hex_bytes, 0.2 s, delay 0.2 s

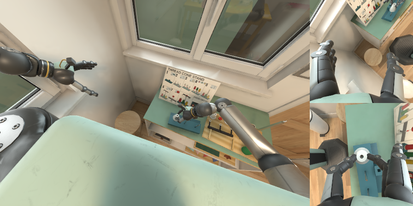R 167 693 299, -44 87 21, 41 -2 91, 22, tips 0 -19 145, 23 84 143, 0 20 146, -23 78 145. L -301 373 353, 52 75 41, 20 36 -91, 126, tips 0 76 145, 23 -74 147, 0 -74 147, -23 -74 147. Base. Camera 836, 0 86 51, 100 0 0

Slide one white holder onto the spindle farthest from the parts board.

7D97FE855800800800F22800800800800800800800800800800800800800800800800800800000800800800800800800800800800800800800800800800
